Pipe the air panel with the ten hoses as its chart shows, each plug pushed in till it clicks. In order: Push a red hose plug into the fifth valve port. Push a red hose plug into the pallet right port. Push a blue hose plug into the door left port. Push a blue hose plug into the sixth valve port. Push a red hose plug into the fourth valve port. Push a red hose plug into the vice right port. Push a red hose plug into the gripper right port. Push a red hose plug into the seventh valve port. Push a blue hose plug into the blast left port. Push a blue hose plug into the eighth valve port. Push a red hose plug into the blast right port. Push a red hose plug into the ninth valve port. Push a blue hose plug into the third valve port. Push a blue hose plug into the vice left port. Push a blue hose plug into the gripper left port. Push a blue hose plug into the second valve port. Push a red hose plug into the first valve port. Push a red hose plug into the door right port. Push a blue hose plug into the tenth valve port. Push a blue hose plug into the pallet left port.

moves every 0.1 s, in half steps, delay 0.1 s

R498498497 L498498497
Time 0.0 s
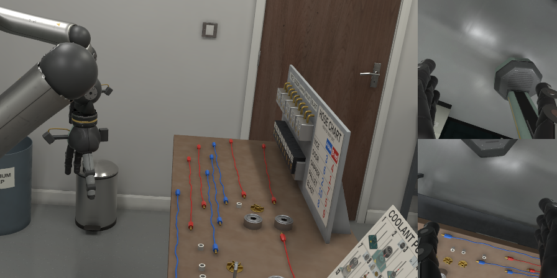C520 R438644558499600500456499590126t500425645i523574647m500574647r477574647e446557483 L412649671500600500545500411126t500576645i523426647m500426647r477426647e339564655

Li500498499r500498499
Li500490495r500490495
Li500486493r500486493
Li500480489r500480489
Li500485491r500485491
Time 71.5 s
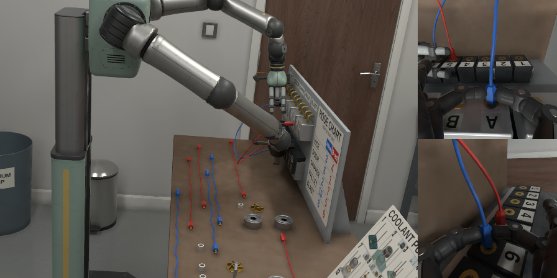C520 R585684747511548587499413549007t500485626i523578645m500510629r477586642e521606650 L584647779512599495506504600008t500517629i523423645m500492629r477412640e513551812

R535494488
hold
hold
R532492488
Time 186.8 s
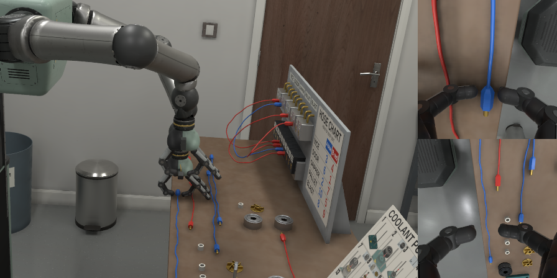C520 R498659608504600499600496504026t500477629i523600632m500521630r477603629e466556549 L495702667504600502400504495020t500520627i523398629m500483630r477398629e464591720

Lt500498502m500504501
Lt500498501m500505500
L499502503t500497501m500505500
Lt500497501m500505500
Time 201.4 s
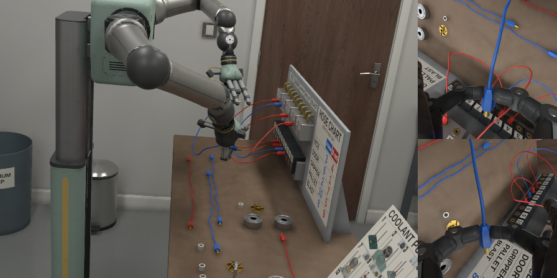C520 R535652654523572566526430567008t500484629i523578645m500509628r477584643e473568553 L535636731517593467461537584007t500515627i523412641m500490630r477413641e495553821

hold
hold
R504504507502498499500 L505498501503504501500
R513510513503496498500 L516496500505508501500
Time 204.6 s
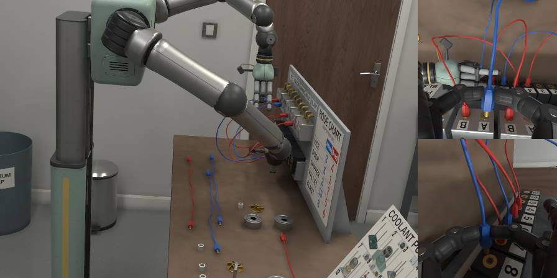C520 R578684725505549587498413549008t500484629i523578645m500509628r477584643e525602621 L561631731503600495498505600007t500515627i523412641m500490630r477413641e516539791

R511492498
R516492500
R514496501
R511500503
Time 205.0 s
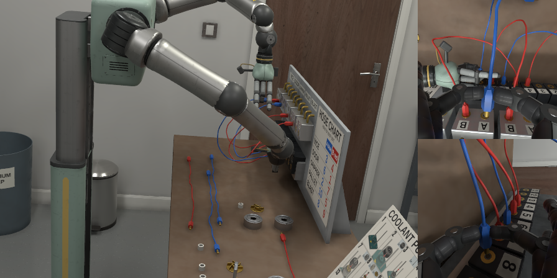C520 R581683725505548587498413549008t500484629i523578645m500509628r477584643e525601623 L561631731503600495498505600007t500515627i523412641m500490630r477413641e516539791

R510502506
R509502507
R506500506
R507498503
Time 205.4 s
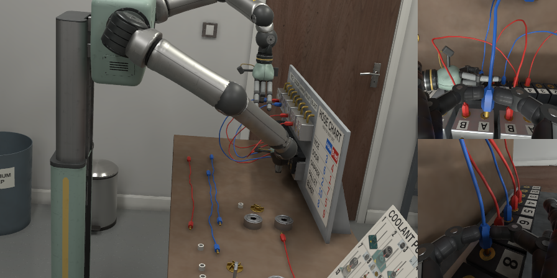C520 R584684727505548587498413549008t500484629i523578645m500509628r477584643e525602627 L561631731503600495498505600007t500515627i523412641m500490630r477413641e516539791

R508498498
R510494494499502498500
R513492490501504497500
R514492489501504497500
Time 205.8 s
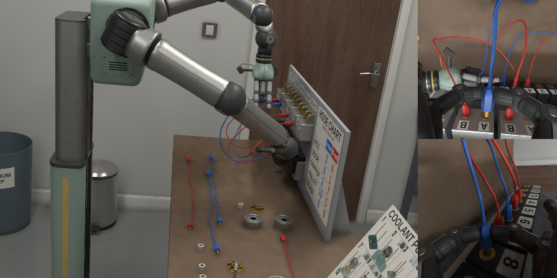C520 R584684726505549587498413549008t500484629i523578645m500509628r477584643e525602626 L561631731503600495498505600007t500515627i523412641m500490630r477413641e516539791

hold
hold
hold
hold
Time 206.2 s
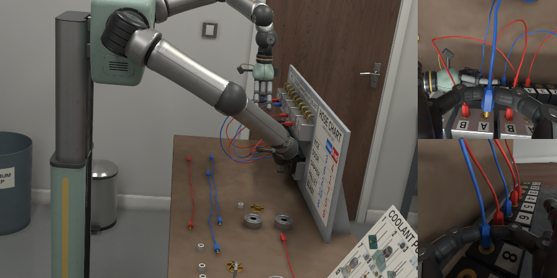C520 R585683726507548587498413549008t500484629i523578645m500509629r477584643e525602626 L561631731503600495498505600007t500515627i523412641m500490630r477413641e516539791

R507496496501502497500
R510496494500506496500
R515494494500512493500
R519494493
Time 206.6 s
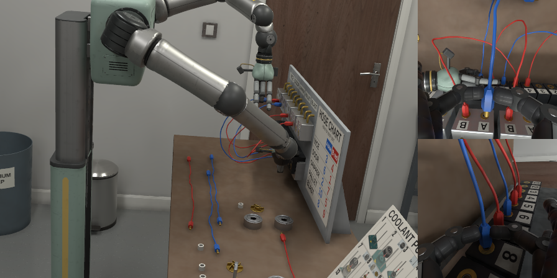C520 R585683726510548587498413549008t500484629i523578645m500509629r477584643e525603624 L561631731503600495498505600007t500515627i523412641m500490630r477413641e516539791

R524494493
R527494495
R527494495
R529494494
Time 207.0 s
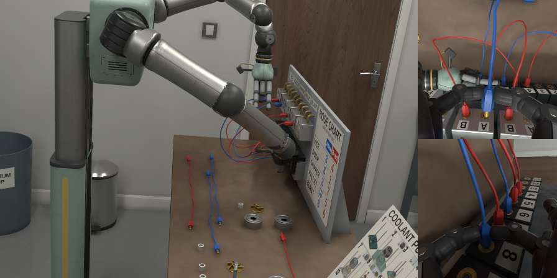C520 R586683726512548587498413548008t500484629i523578645m500509629r477584643e525603625 L560631731503600495498505600007t500515627i523412641m500490630r477413641e516539790

R531494493
R532492490
hold
hold
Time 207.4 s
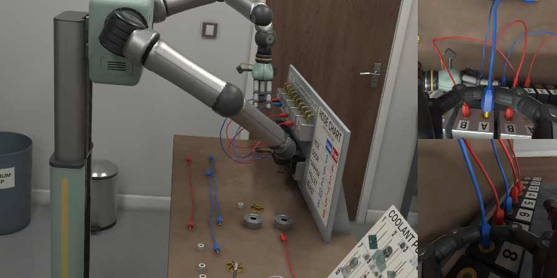C520 R587683726512548587498413548008t500484629i523578645m500509629r477584643e525603626 L560631731503600495498505600007t500515627i523412641m500490630r477413641e516539790

hold
hold
hold
hold
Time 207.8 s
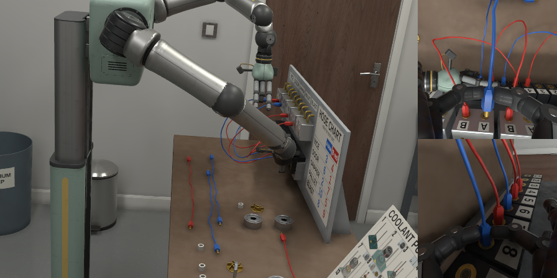C520 R587683726513548587498413549008t500484629i523578645m500509629r477584643e525604625 L561631731503600495498505600007t500515627i523412641m500490630r477413641e516539790

hold
hold
R519494493
R516494495
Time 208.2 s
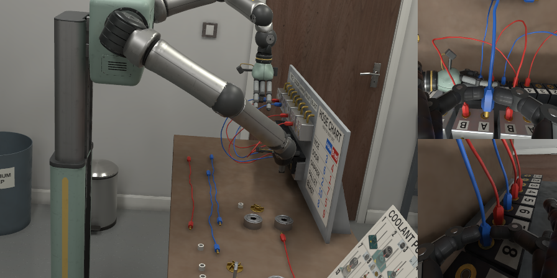C520 R587683726514548587498413549008t500484629i523578645m500509629r477584643e525604625 L561631731503600495498505600007t500515627i523412641m500490630r477413641e516539790

R509494495
R500496496t500514492m500480488r500504497
R496496498t500505498m500492497r500501499
R496496498t500499500m500499500r500501500
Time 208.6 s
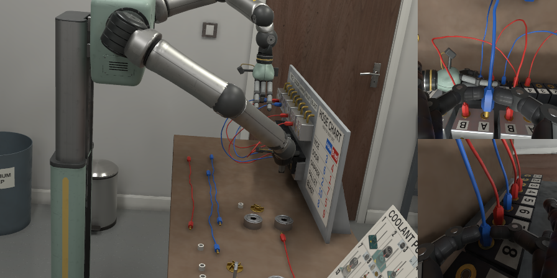C520 R587683726514548587498413549008t500484629i523578645m500509629r477583644e525603623 L561631731503600495498505600007t500515627i523412641m500490630r477413641e516539790

R496496498m500500499
R495496496t500500499m500500499
R492492486t500500499m500500499
R486486473t500499499i500504498m500502500r500504498e505484476
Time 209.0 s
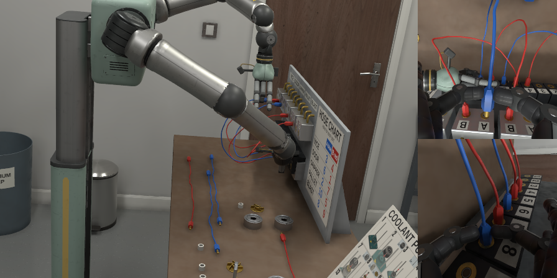C520 R587683724513548587498413549012t500482629i523578645m500511629r477584643e525603622 L561631731503600495498505600007t500515627i523412641m500490630r477413641e516539791

R475486459498504501500t500495499i500507497m500506500r500505497
R465490453496508505500t500494500i500515492m500509501r500509494
R461494454489520509500t500496500i500516490r500509493
R461496458480530514500i500513491m500505501r500506495
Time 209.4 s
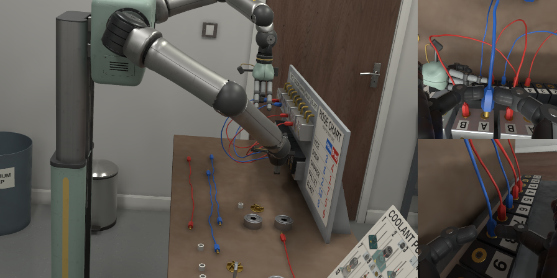C520 R581681715519552583505415552024t500477629i523591638m500518630r477592638e523597608 L561631730503600495498505600007t500515627i523412641m500490630r477413641e516539791

R461498463475538517500i500510492r500509492
R468498466474544518500i500507495r500510492
R469500463473546521500
R469498460473544521500i500502498r500506495e508474498
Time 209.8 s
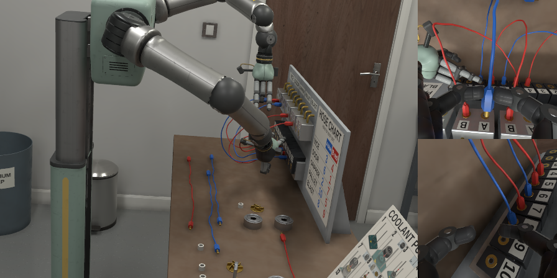C520 R573681706533570563535429561026t500477628i523602630m500521630r477599633e521592600 L561631731503600495498505600007t500515627i523412641m500490630r477413641e516539791

R472498456470546520500i500501499r500504496
R474500453470546520500r500502498
R476498452470546520500
R478494448471546522500
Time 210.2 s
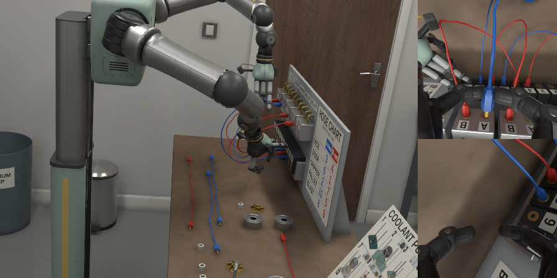C520 R568682695538586533566450556026t500477629i523603629m500521630r477602630e524588602 L561631731503600495498505600007t500515627i523412641m500490630r477413641e516539791

R483490447471546522500e526478552
R484488442468546521500
R483486440468546521500
R483484440469546523500e523470563
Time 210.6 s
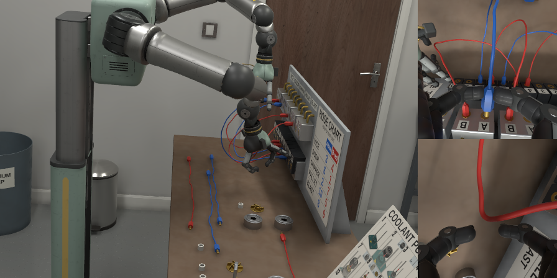C520 R564679682530595502588472537026t500477629i523603629m500521630r477602629e529584612 L561631731503600495498505600007t500515627i523412641m500490630r477413641e516539791

R481482441471546522500e526446571
R479478438470546520500e522440568 L498500492
R482476431474540518500e514442547 L500504472
R486474427480532514500e508444521 L504510449
